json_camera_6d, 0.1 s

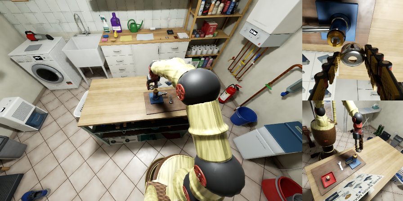R 5 -127 914, -8 29 95, -97 21 -15, 50. Camera 1736, 0 -58 -81
{"arm": {"position": [0.005, -0.127, 0.914], "rotation": [0.244, 0.932, -0.267, -0.966, 0.210, -0.149], "gripper": 0.050}}

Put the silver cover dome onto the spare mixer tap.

{"arm": {"position": [0.041, -0.127, 0.926], "rotation": [0.226, 0.936, -0.270, -0.971, 0.195, -0.136], "gripper": 0.041}}
